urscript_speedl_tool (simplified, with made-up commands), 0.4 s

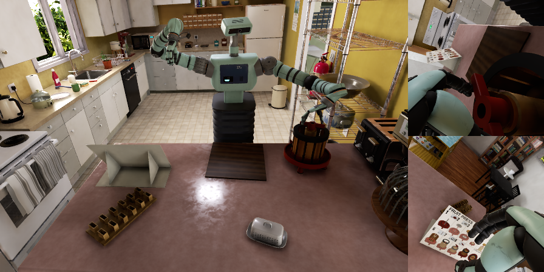R -189 302 1373, 0 100 0, -38 0 -93, 34, tips 13 16 104, 20 62 105, 5 63 105. L 552 618 1157, -8 95 -29, 97 1 -23, 81, tips 18 11 103, 16 -88 105, 5 -88 105. Base. Camera 879, -3 50 87, 100 5 0

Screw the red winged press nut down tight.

right: speedl(in_tool([0.000, 0.000, 0.000, 0.00, 0.00, 0.00]), a=5)
right: rq_move(148)
right: set_thumb([0.000, 0.000, 0.000])
right: set_index([0.000, 0.000, 0.000])
right: set_middle([0.000, 0.000, 0.000])
left: speedl(in_tool([0.000, -0.001, 0.001, 0.03, -0.01, 0.10]), a=5)
left: rq_move(29)
left: set_thumb([-0.008, -0.005, -0.001])
left: set_index([0.003, -0.001, -0.002])
left: set_middle([0.000, 0.000, 0.000])
set_base([0.000, 0.000, 0.000])
